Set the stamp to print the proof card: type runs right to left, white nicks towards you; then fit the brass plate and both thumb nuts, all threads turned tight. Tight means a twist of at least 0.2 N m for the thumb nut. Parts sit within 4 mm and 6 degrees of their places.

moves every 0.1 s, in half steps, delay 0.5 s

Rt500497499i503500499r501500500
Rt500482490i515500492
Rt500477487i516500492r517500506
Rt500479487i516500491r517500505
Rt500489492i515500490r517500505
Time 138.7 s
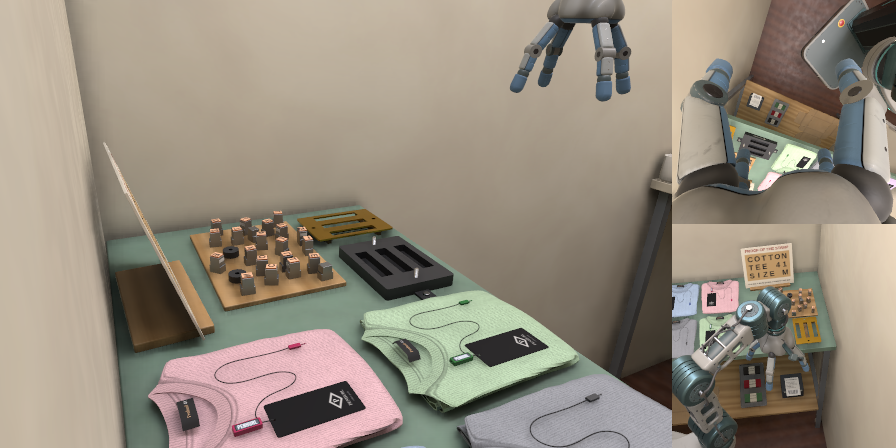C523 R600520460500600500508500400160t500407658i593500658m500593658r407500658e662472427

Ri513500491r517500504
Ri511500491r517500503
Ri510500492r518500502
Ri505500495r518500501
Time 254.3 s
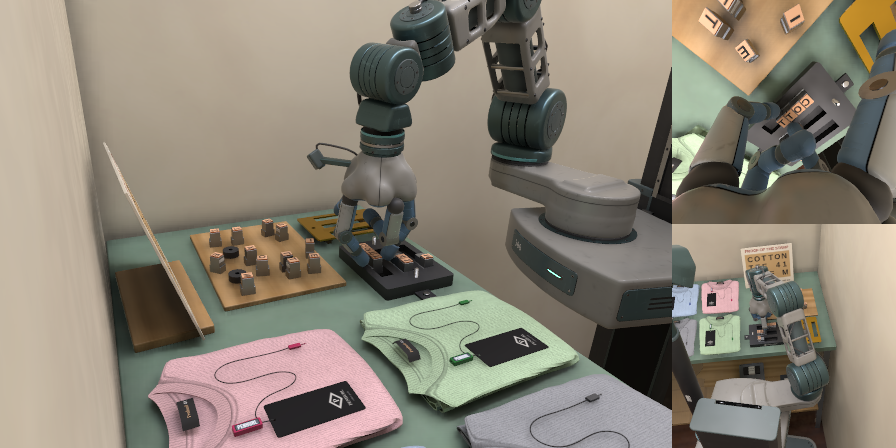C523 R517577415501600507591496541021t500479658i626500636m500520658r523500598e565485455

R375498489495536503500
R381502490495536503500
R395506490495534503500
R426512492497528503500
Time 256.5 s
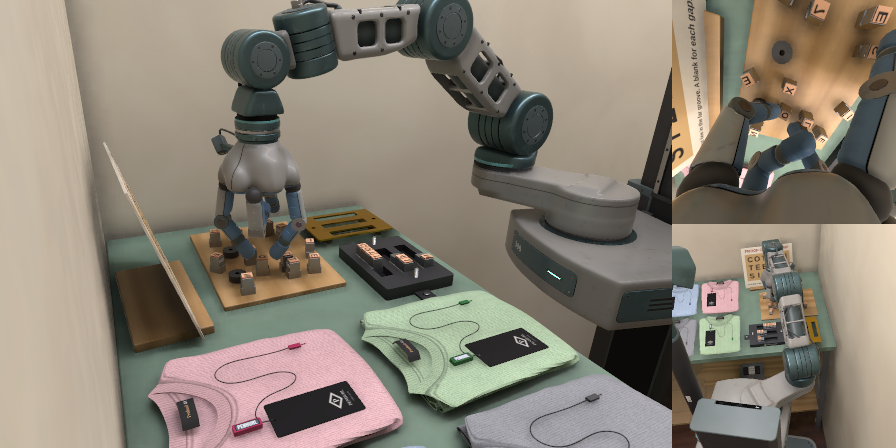C523 R475576410500600500600500498020t500480658i626500636m500519658r523500598e536499447

Rt500504500m500496500
hold
hold
hold
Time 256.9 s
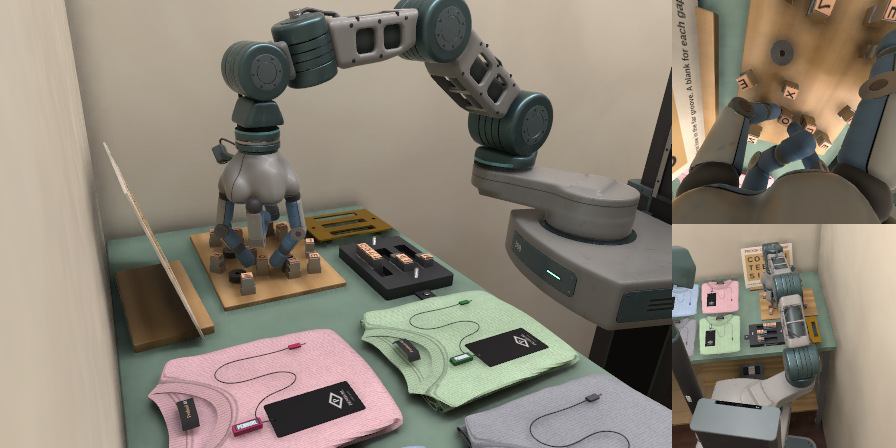C523 R475578410500600500600500497020t500480658i626500636m500519658r523500598e536500447

Rt500502499m500498499
Rt500503498m500497498
Rt500504498m500496498
Rt500504498m500496497
Rm500495497
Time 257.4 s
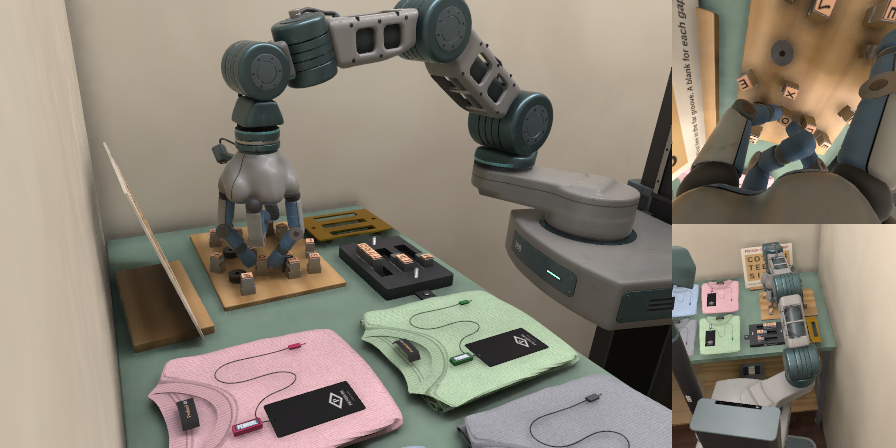C523 R475578410500600500600500497015t500483658i626500636m500517658r523500598e536500447

Rm500494497
hold
hold
R500486500
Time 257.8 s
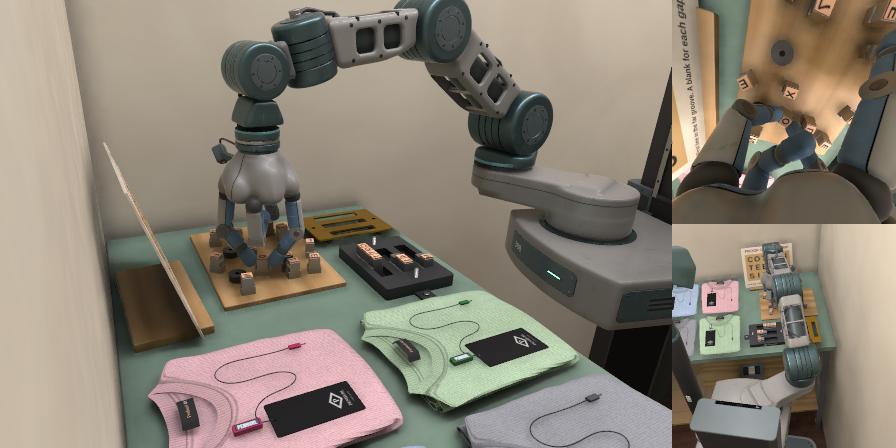C523 R475578410500600500600500497013t500484657i626500636m500517658r523500598e536500447

R500474500
R500462500e503498503
R502460500500502500500e502494502
R506468501500518498500e503492503
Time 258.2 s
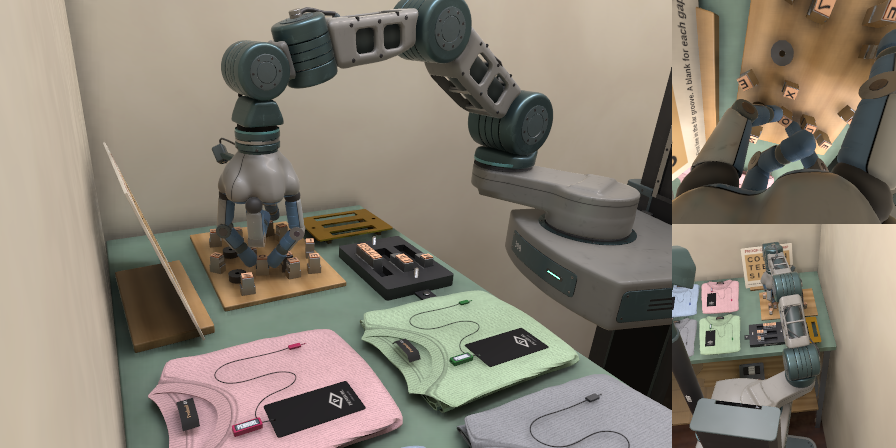C523 R475578410500600500600500497012t500485657i626500636m500516657r523500598e536500447

R516480498502538498500
R531488501503570497500
R545490500503596497500
R558492502503610497500
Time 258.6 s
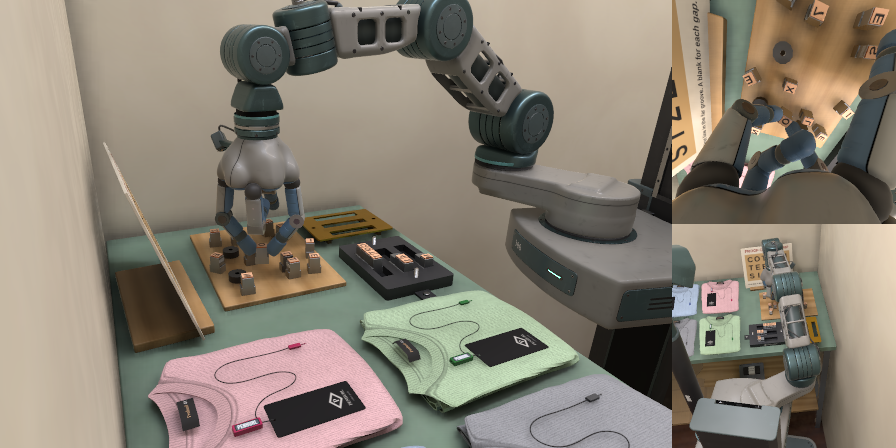C523 R475572410500600500600500497012t500485657i626500636m500516657r523500598e536499447

R566494500505612497500
R570496501507612496500
R568498501507612496500
R568500501507614496500e534480515
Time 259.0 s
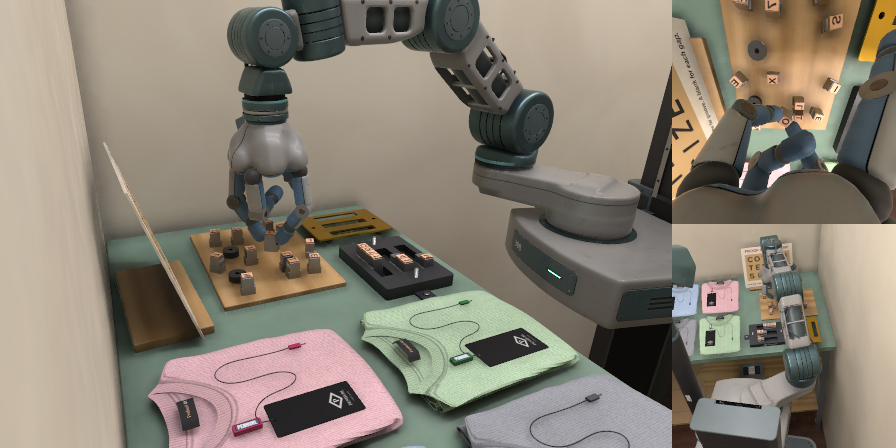C523 R479568410501600501592499461012t500485657i626500636m500516657r523500598e539496448

R570500501510614498500e536486515
R570502501510612498500
R567504499512612497500
R562506501512612497500
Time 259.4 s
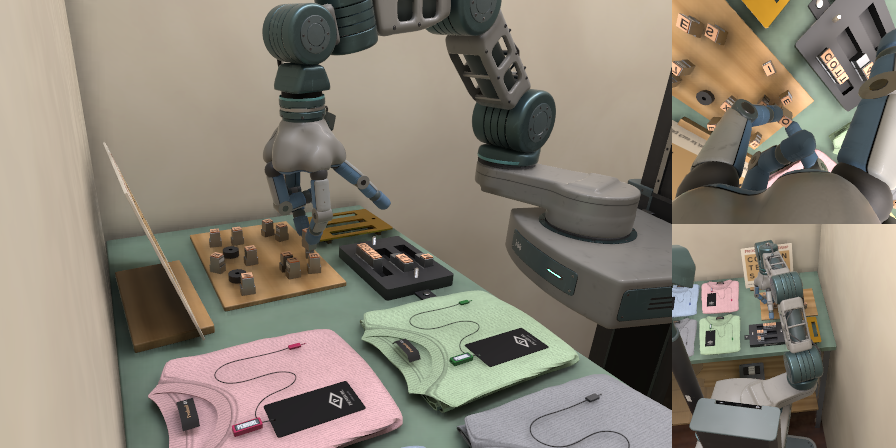C523 R493567410504600503535501406012t500485657i626500636m500516657r523500598e547490450

R553508500512608499500
R539510502510584500500
R523514501508556498500
R510518500504528499500
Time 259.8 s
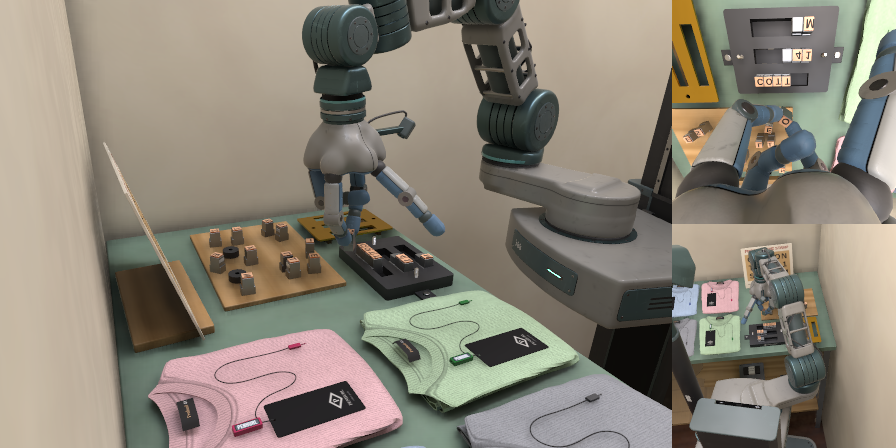C523 R508568411508600504455507411012t500485657i626500636m500516657r523500598e555486453

R502520500
R500520500
R500520500
R500516500
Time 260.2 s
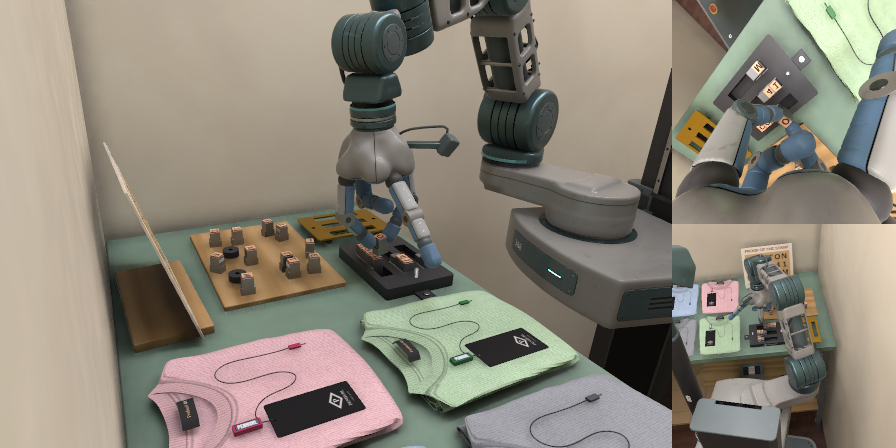C523 R518569411511599505409512460012t500485657i626500636m500516657r523500598e560483455

R500510500e500512498
R498506500
hold
R498502498
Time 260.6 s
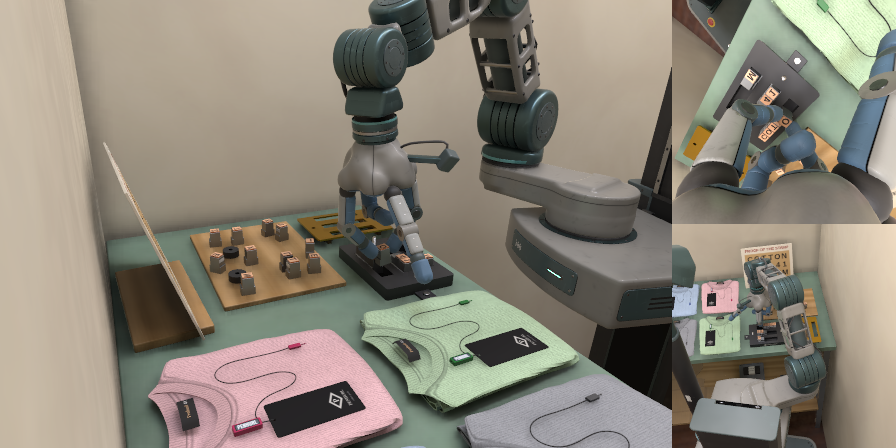C523 R519574411512599506406513468012t500485657i626500636m500516657r523500598e559483454

R495500497
R495500497
hold
R502502502496500509500
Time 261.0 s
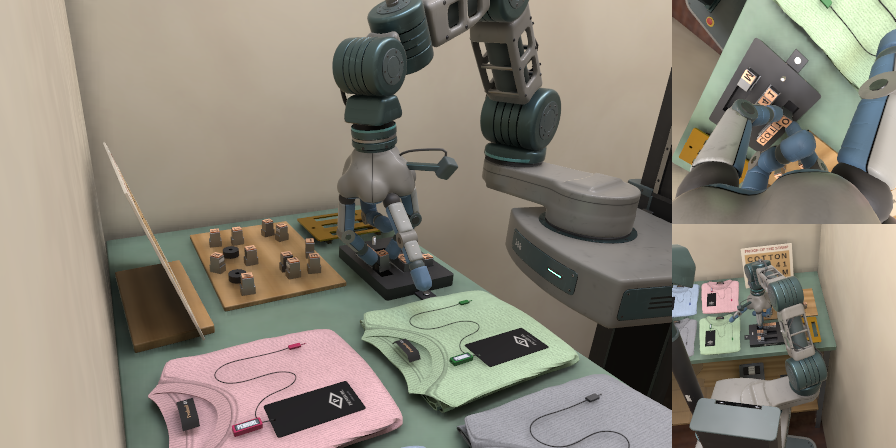C523 R518576411512599506406513468012t500485657i626500636m500516657r523500598e559485454

R505504503492500518500
R505506505498500517500t500500501m500500501
R503506503506500509500t500499501
R500508502507500505500m500499501
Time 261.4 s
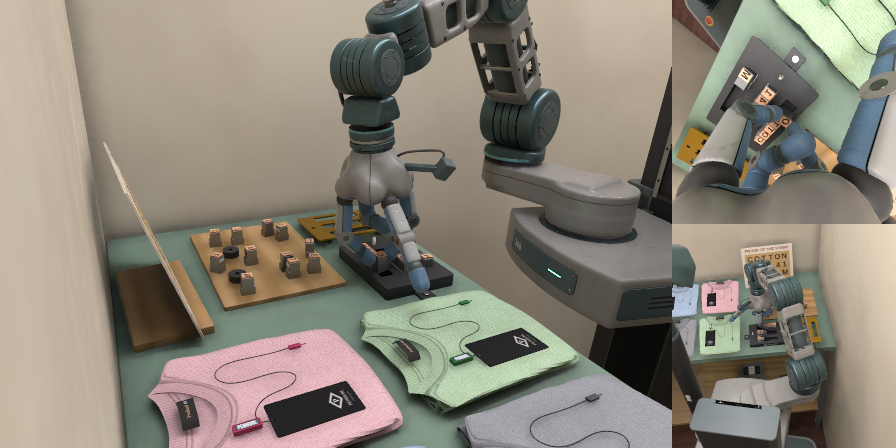C523 R518576410512599506406513468012t500485657i626500636m500516657r523500598e558485453

R500506502505500503500m500497500
Rt500501499m500496499
Rt500502499m500496498
Rt500504498m500496497
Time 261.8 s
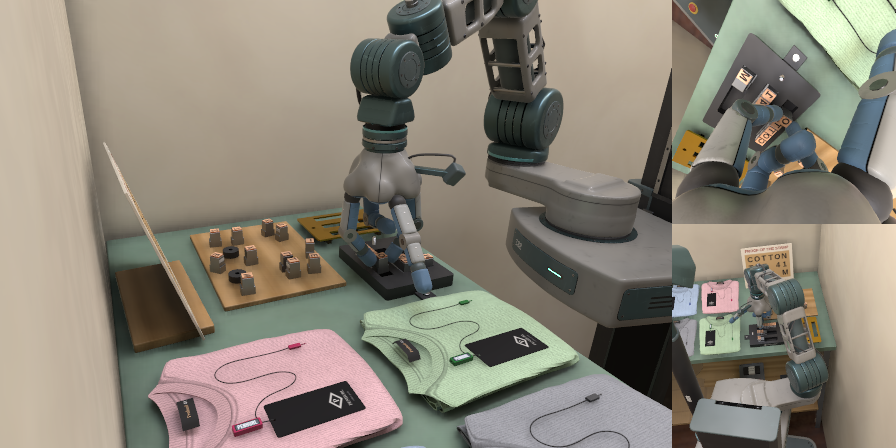C523 R518577411502600504405503468014t500484658i626500636m500517658r523500598e563483455

Rt500504497m500498497
Rt500498498m500501498
Rt500493498m500502499
Rt500488500m500502500
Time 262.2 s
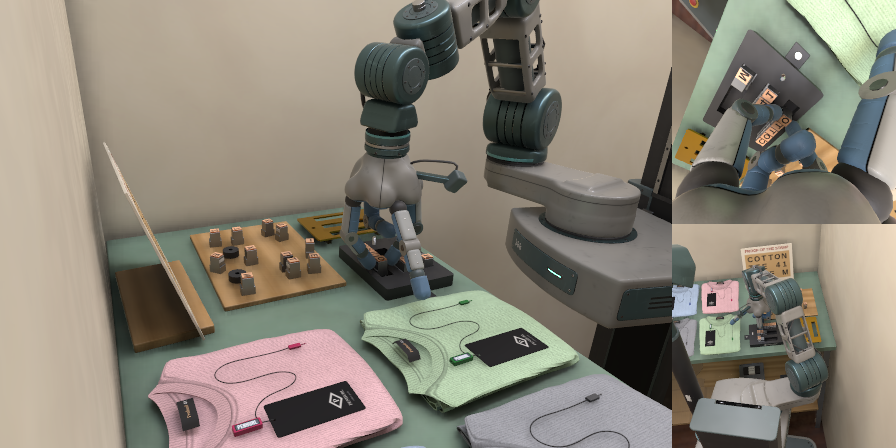C523 R518578411501600506405503468014t500483658i626500636m500516659r523500598e564483454

Rt500491501m500502501
Rt500498503
Rt500503504
Rt500509502
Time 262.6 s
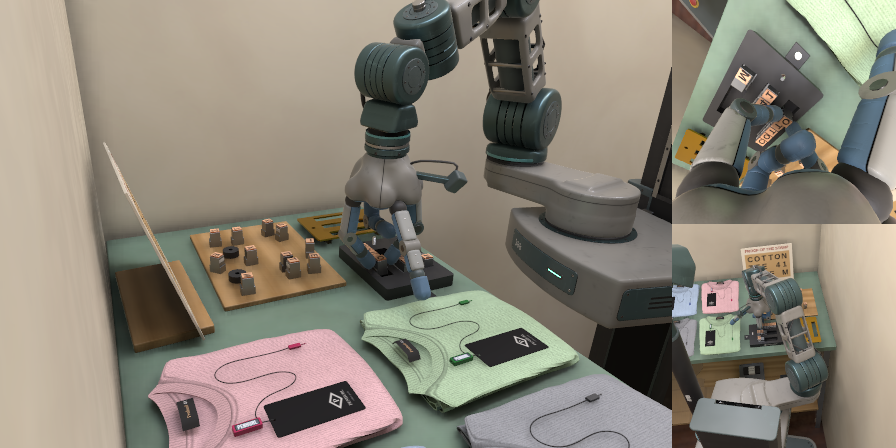C523 R518578411501600507405503468015t500483656i626500636m500517657r523500598e564483454

Rt500509502
Rt500505500
Rt500498499
Rt500491498
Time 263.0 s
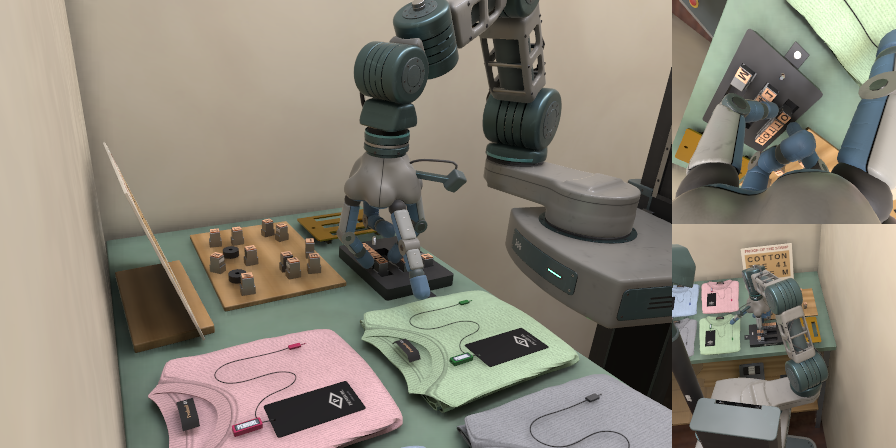C523 R518578411501600506405503468022t500477657i626500636m500519657r523500598e564483454

Rt500491498
Rt500494499
Rt500498500
Rt500500501
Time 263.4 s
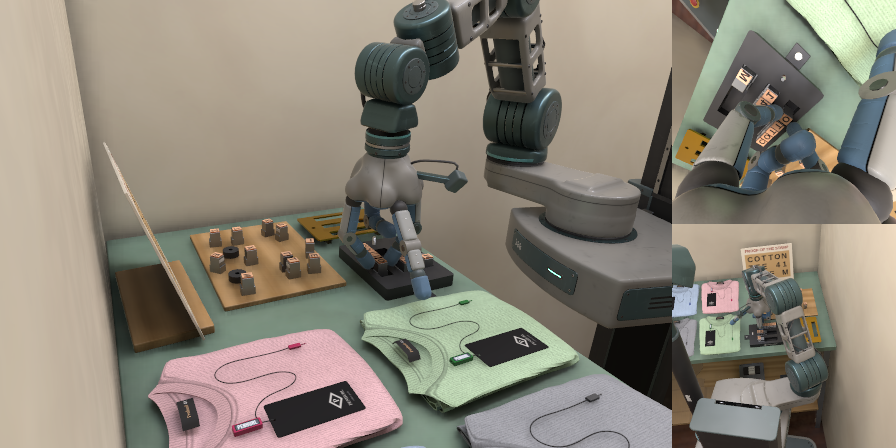C523 R518578411501600507405503468015t500484659i626500636m500519658r523500598e564483454

R502490502t500502503
R500474500t500503503
R491468498
R480474494t500501499m500501500
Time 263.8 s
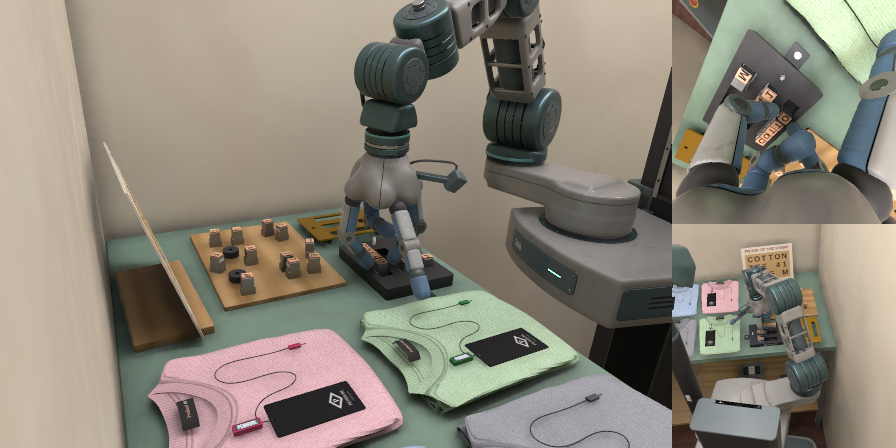C523 R518578411501600506405503468022t500478656i626500636m500519658r523500598e564483454

R458484487498500500500
R434490478
R412492472496500499500
R397496468
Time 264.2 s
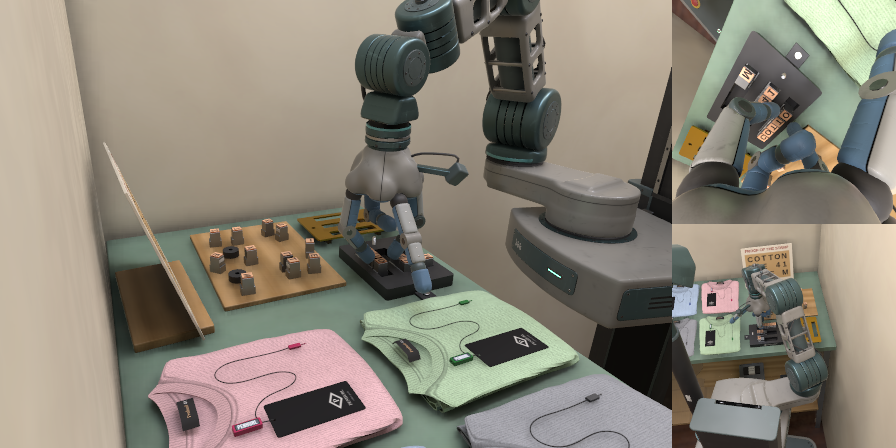C523 R518574411501600506405503467020t500480659i626500636m500519658r523500598e564483454

R390498465496498501500
R389500463497498503500e425550455
R398502467495498503500
R410506473
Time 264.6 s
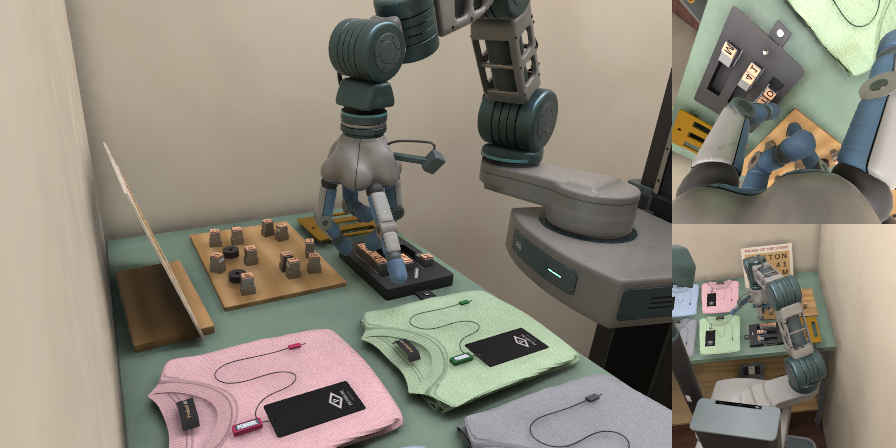C523 R508571408501600505406503467020t500480658i626500636m500520658r523500598e559484452

R432510478497500503500
R455514483
R478510493
R491506498
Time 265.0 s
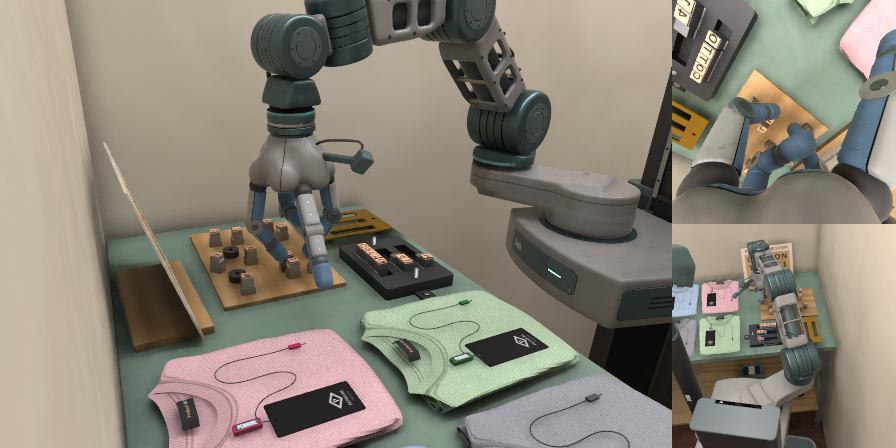C523 R485570400501600503406502466020t500480658i626500636m500520658r523500598e543492443

hold
R502500500498500500500
hold
hold
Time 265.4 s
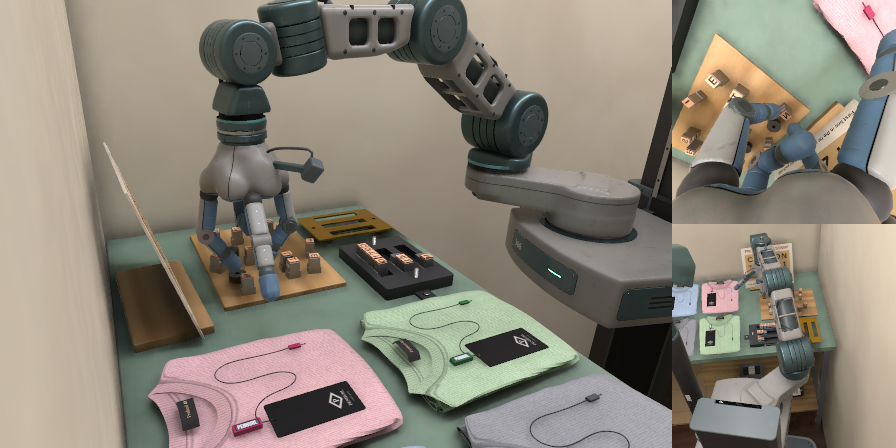C523 R472573397501600501406501466020t500480658i626500636m500520658r523500598e532500437

hold
R500500502
R499502504500502500500
R498512502
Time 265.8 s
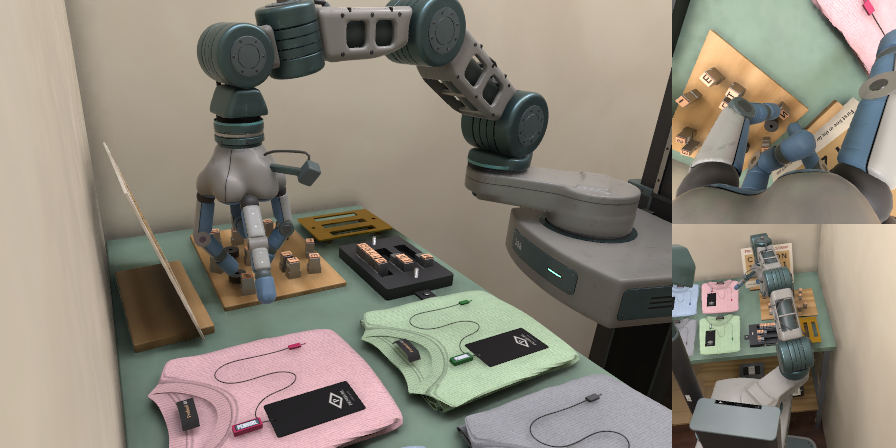C523 R471573396500600500406500466020t500480658i626500636m500520658r523500598e531501436

R500524500
R500526500
R500518502
R500510502
R500504500
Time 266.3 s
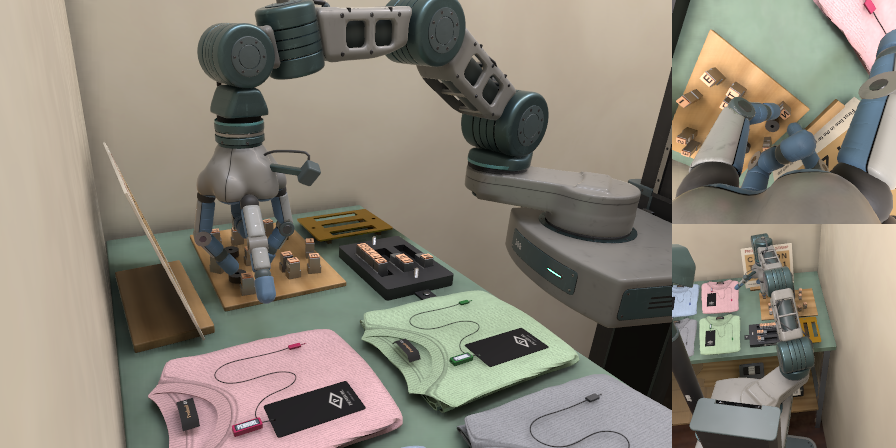C523 R471574397500600500406500467020t500480658i626500636m500520658r523500598e531501437

hold
hold
Rt500504500m500496500
hold
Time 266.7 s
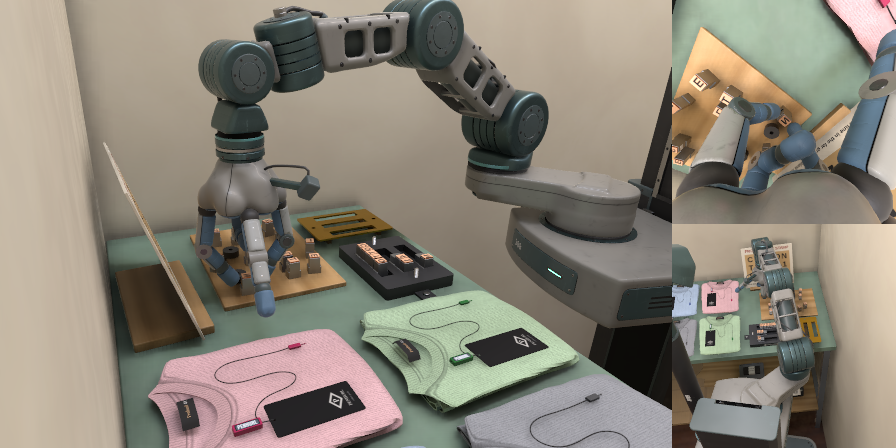C523 R471578397500600500406500467020t500480658i626500636m500520658r523500598e531502437

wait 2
Rt500501499m500498499
Rt500502498m500497499
Rt500503498m500496499
Rt500503498m500496498
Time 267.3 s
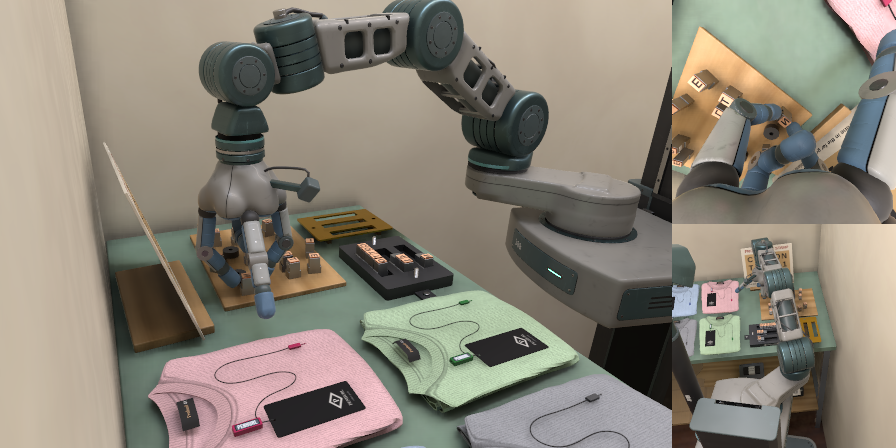C523 R471578397500600500406500467016t500483658i626500636m500517658r523500598e530502437

Rm500495498
Rt500503499
hold
hold
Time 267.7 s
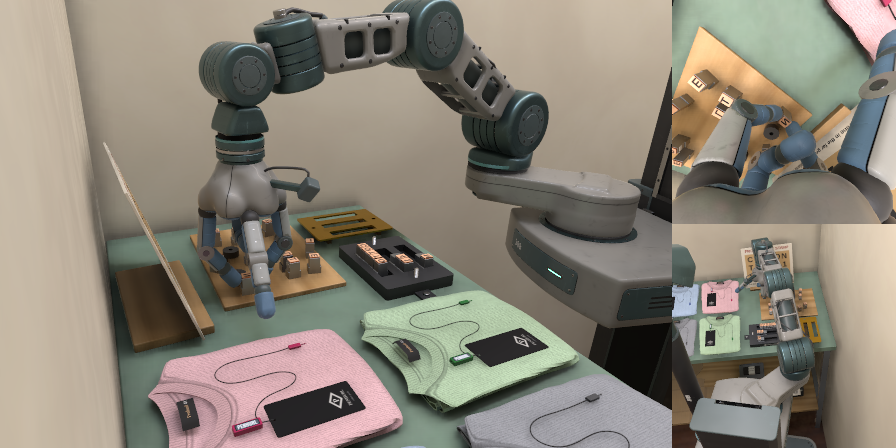C523 R471578397500600500406500467013t500484657i626500636m500516658r523500598e530502437

R500486500
R500474500
R500462500
R502460500
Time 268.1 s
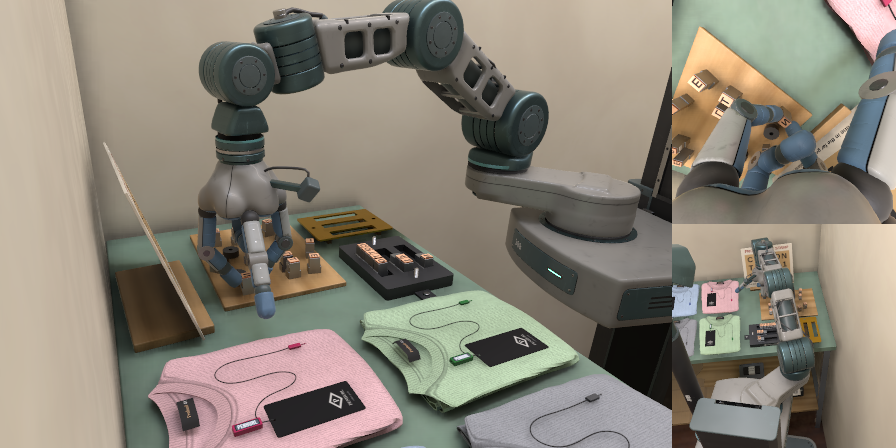C523 R471578397500600500406500467012t500484657i626500636m500516658r523500598e530502437

R513466501502500500500
R528476504503498497500
R552484511505496497500
R575490516505496495500e546472523
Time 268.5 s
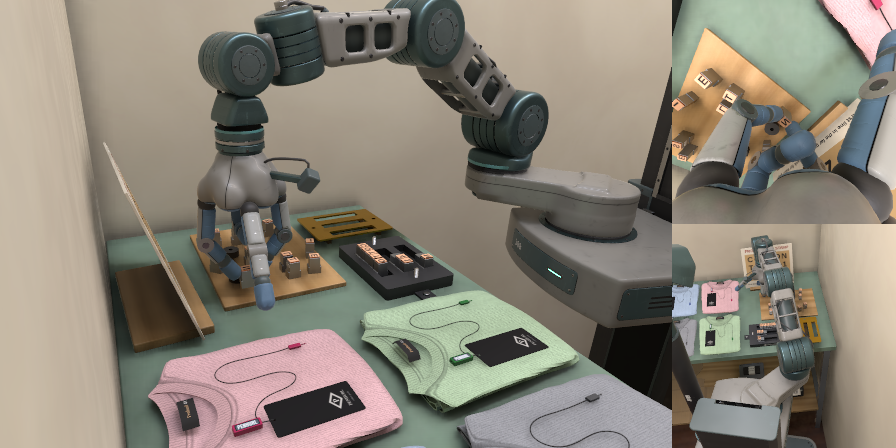C523 R471575397500600500406500467012t500484657i626500636m500516658r523500598e531501437

R598494519507496494500e562470529
R609496521507496494500
R615498522507494494500
R615502522507494492500
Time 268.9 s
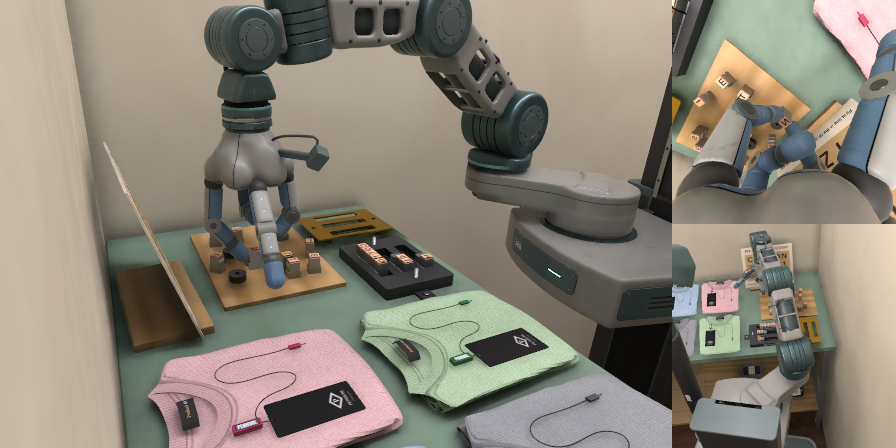C523 R475568397501600501406501466012t500484657i626500636m500516658r523500598e533498437

R605504520507494492500
R590508517507496492500
R564512512507496494500
R539516508505498495500
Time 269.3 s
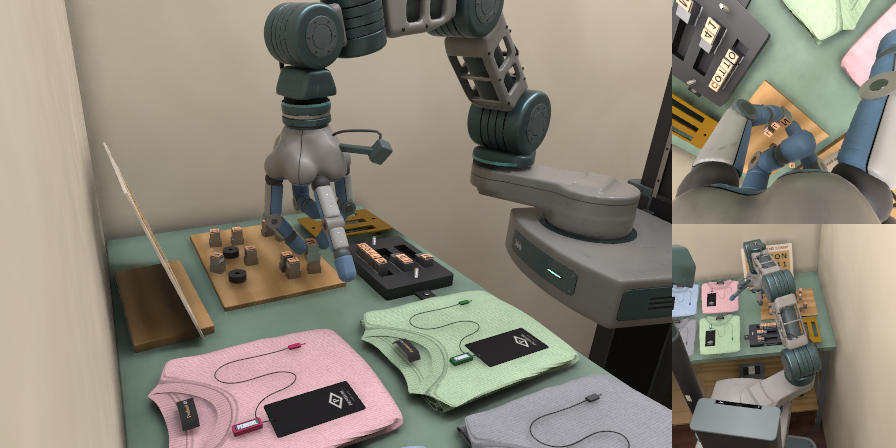C523 R496567402504600506407506463012t500484657i626500636m500516658r523500598e546491443

R517520502
R504520501
R499520504
R497520507
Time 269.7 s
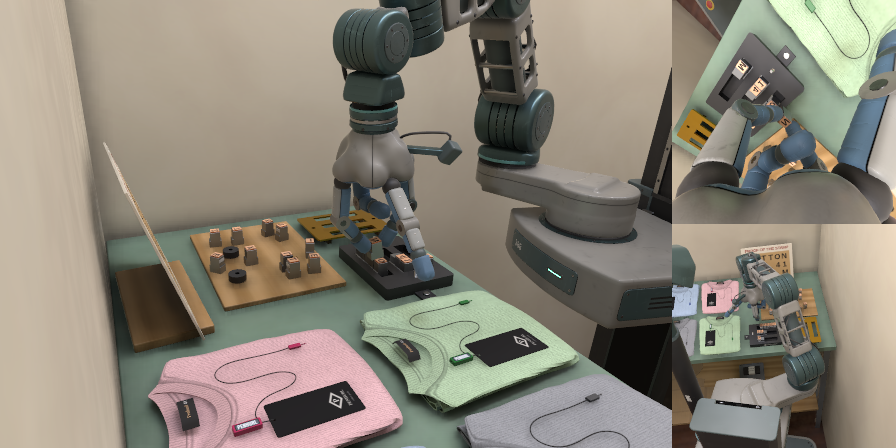C523 R517569406507599510409511460012t500484657i626500636m500516658r523500598e558484449

R497516505
R498512502
R500506500
R500502500
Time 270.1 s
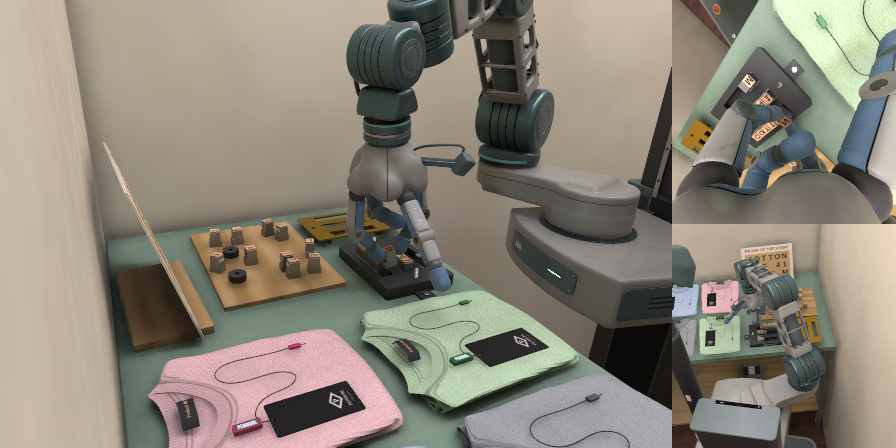C523 R520573406509599512409513460012t500484657i626500636m500516658r523500598e560484449

R495500497
R493500497
R495500497
R498502498498500502500
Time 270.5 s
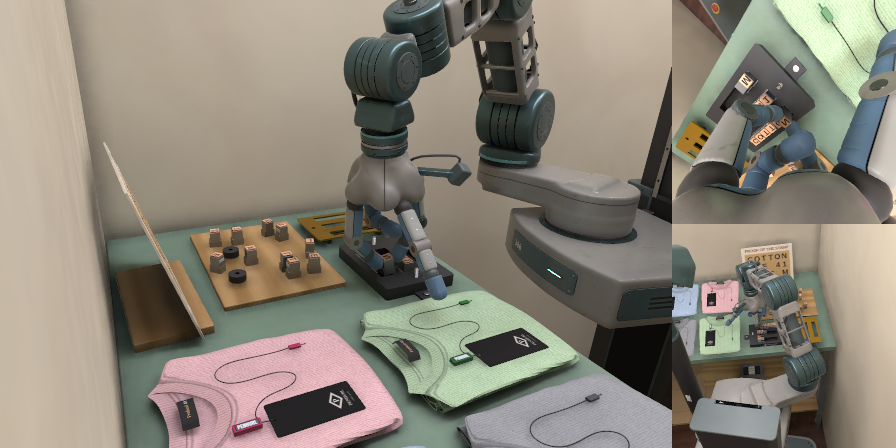C523 R520576407509599512409513460012t500484657i626500636m500516658r523500598e559484449

R502502502496498509500
R507504505491498516500
R507504505490500512500e529496522
R503504503490500502500
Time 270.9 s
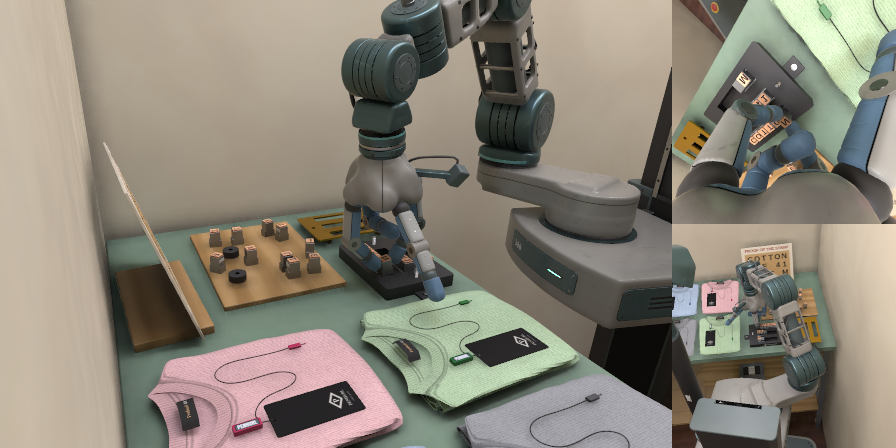C523 R519576407509599512409513460012t500484657i626500636m500516658r523500598e559485448

R498506502
R498506502496500499500
hold
hold
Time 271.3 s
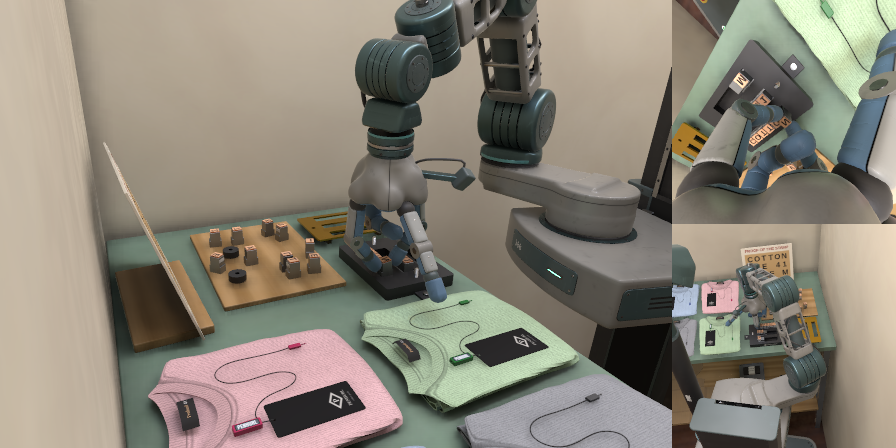C523 R520577407502600508409505459012t500484657i626500636m500516658r523500598e562483450

Rt500494500m500503500
Rt500491500m500505500
Rt500489499m500506500
Rt500496500m500503500
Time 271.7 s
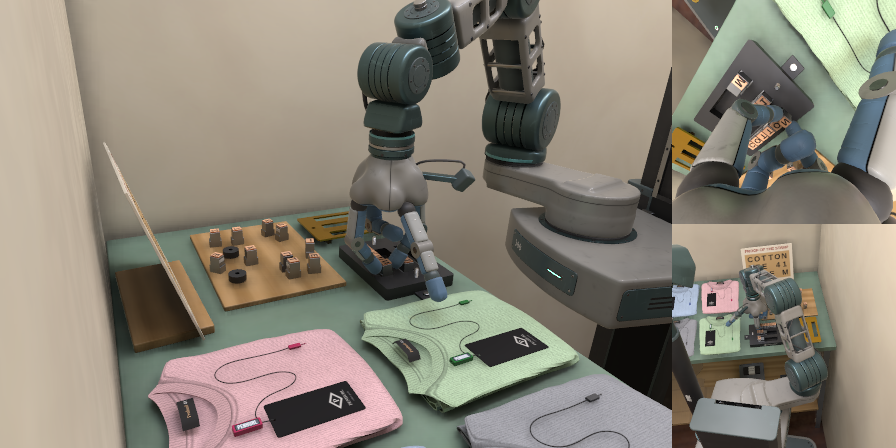C523 R520578407502600504409503459012t500484657i626500636m500516658r523500598e563484453

Rt500500501m500499500
Rt500505502
Rt500507502
Rt500508502
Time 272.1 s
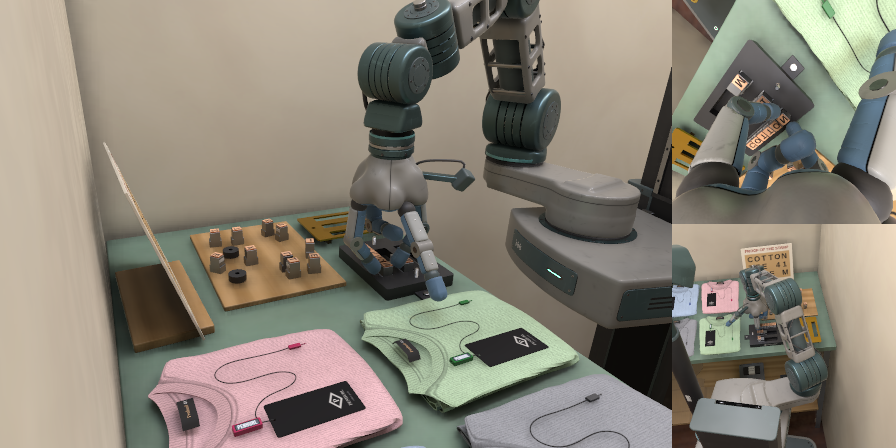C523 R520578407502600504409503459021t500479657i626500636m500519658r523500598e564484453

Rt500502500
Rt500498499
R500500500t500492498
Rt500494497
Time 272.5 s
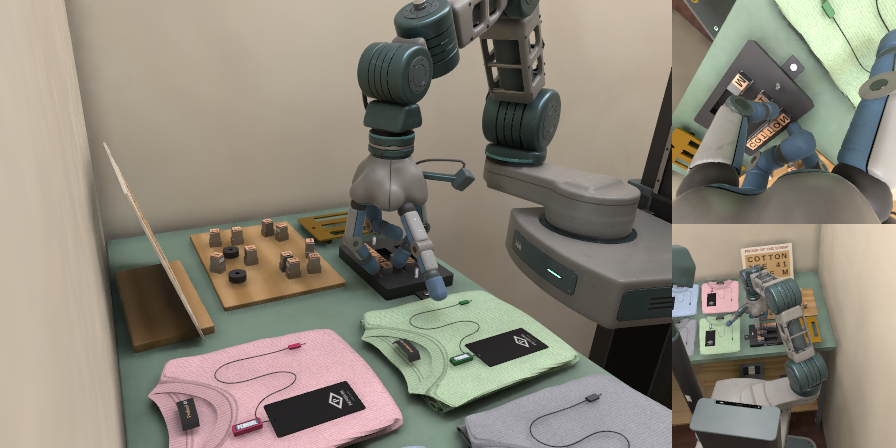C523 R520578407502600504409503459021t500479658i626500636m500519658r523500598e564484453

R500498500t500498499m500501500
R500486500t500501501
R498472500t500503502
R492472508t500502501
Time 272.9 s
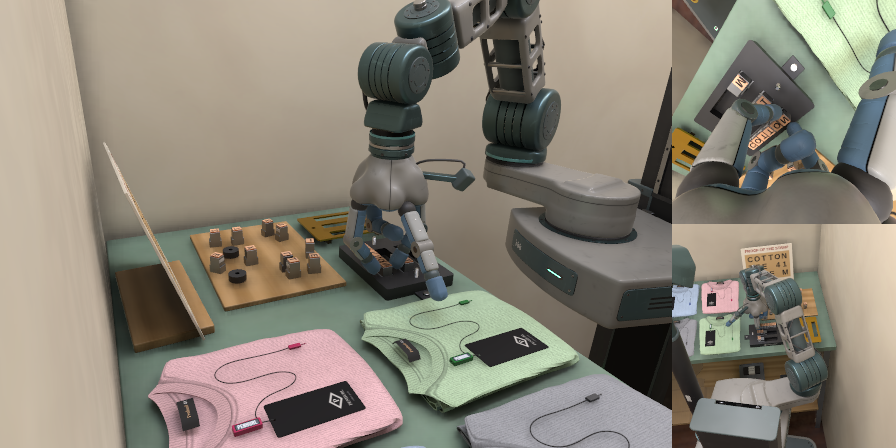C523 R520578407502600504409503459017t500482658i626500636m500519658r523500598e564484453

R479478517500498498500t500501500
R458486534500494498500
R439490550498490500500
R424494564498490502500
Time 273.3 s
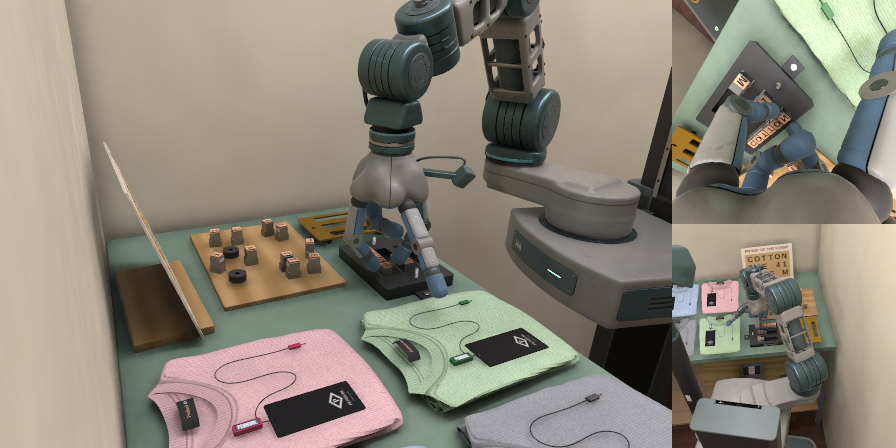C523 R520576407502600504409503459022t500479657i626500636m500519658r523500598e564483453

R416494572498490502500
R410496573498490500500
R410498575498490500500
R410502575498490502500
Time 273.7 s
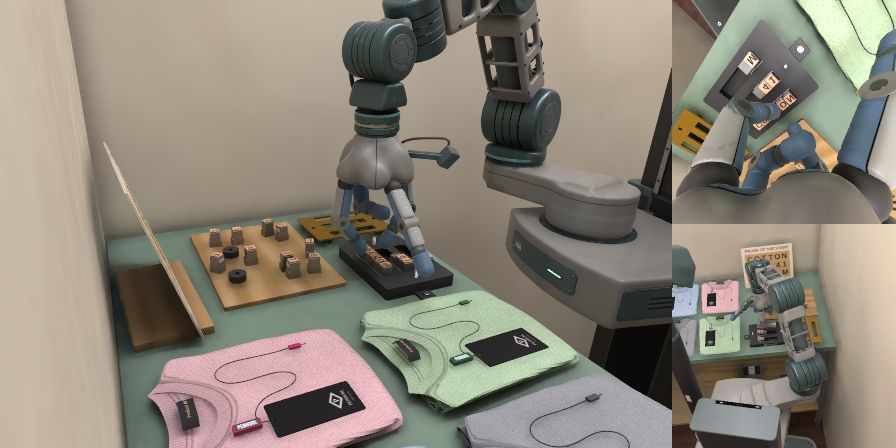C523 R514572413502600503410504456020t500480658i626500636m500520658r523500598e563482456

R412502573498490502500e451532521
R419504567498490502500
R431508558498490502500
R451512539500492502500
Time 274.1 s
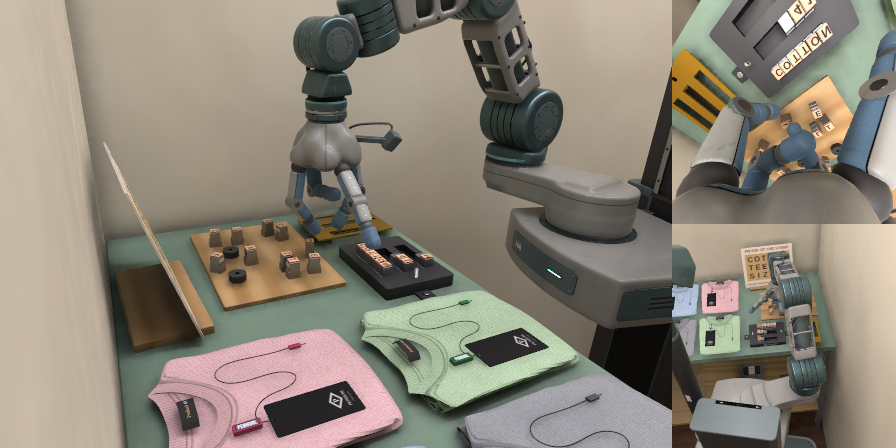C523 R496570428502600502414502449020t500480657i626500636m500520658r523500598e556484460

R470512523500494502500
R486508509
hold
hold
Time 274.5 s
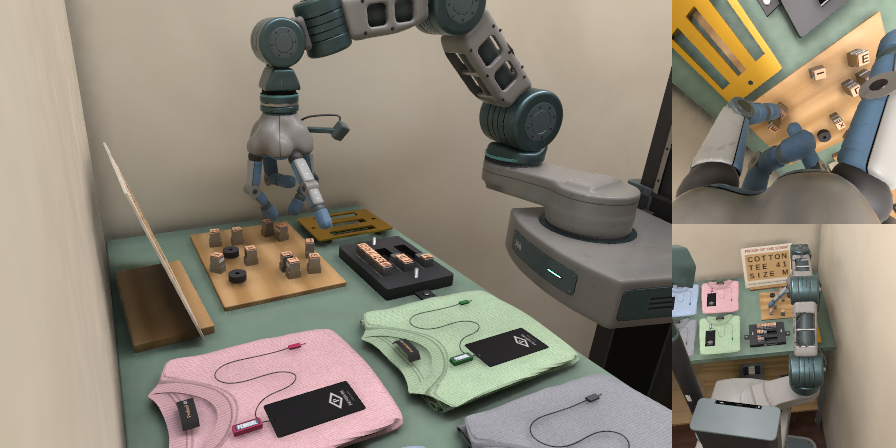C523 R478571443501600500418501443020t500480657i626500636m500520658r523500598e545490465

hold
hold
hold
hold
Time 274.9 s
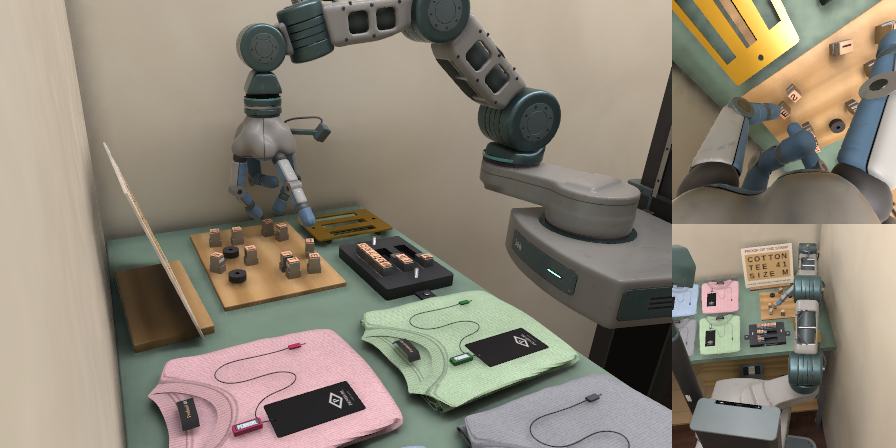C523 R472573447500600500420500440020t500480657i626500636m500520658r523500598e540493466

R500512502
R500524502500502500500
R500526500
R500518500
R500510500
hold
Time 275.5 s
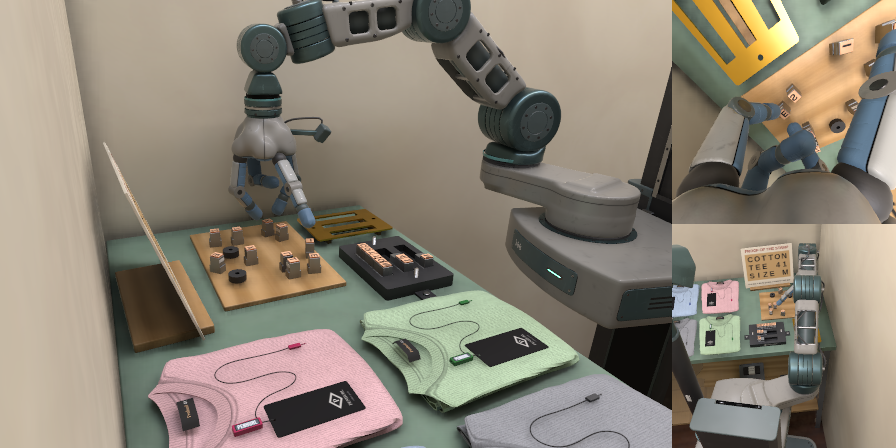C523 R472573447500600500420500440020t500480657i626500636m500520658r523500598e540493466

hold
hold
Rt500504500m500496500
hold
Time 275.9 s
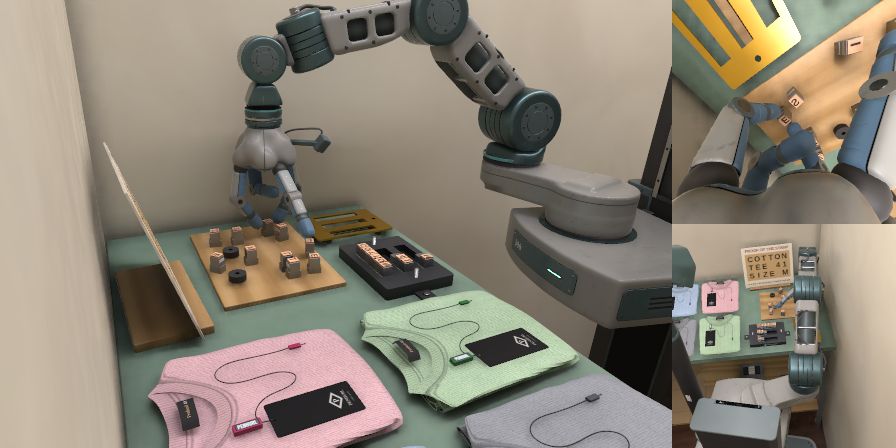C523 R472578447500600500420500440020t500480657i626500636m500520658r523500598e539495466

hold
hold
Rm500498499
Rt500502500m500497499
Rt500502499m500496498
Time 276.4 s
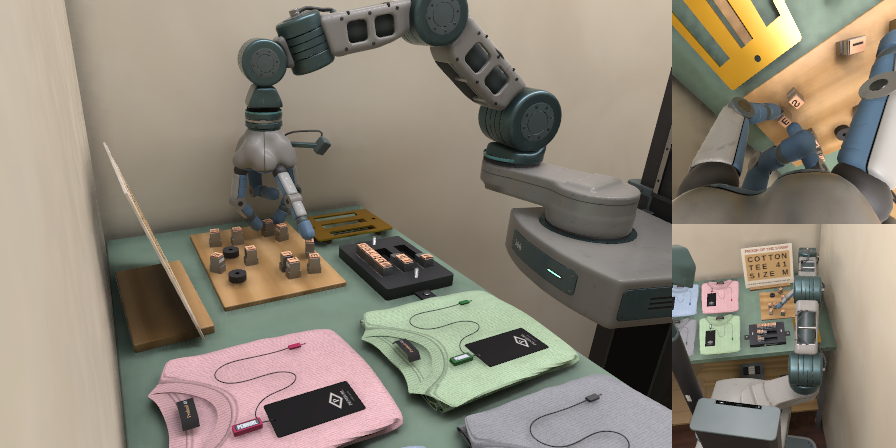C523 R472578447500600500420500440019t500481658i626500636m500519658r523500598e539495466

Rt500503499m500496498
Rm500495497
Rt500503498
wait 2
R500488500
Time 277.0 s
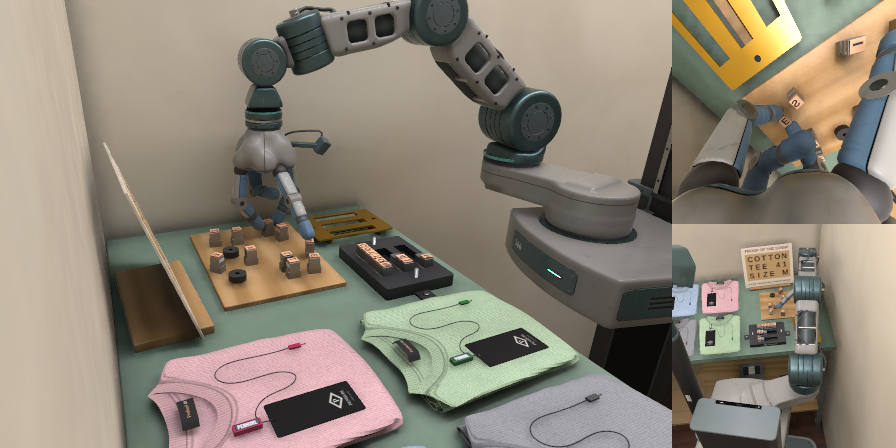C523 R472578447500600500420500440013t500484658i626500636m500516658r523500598e539495466

R500474500
R500462500
R502458498
R511466495500502500500
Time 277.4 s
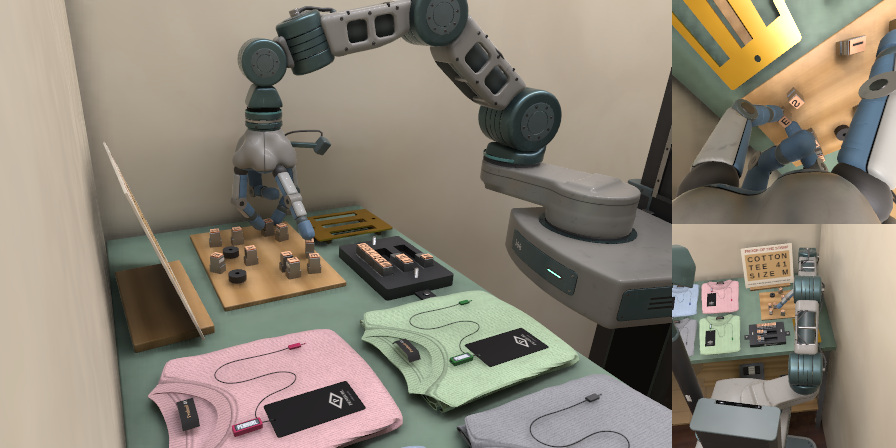C523 R472578447500600500420500440012t500484657i626500636m500516657r523500598e539495466

R526478490498504502500
R553488480499506504500
R577490471497508505500
R598492460497508505500
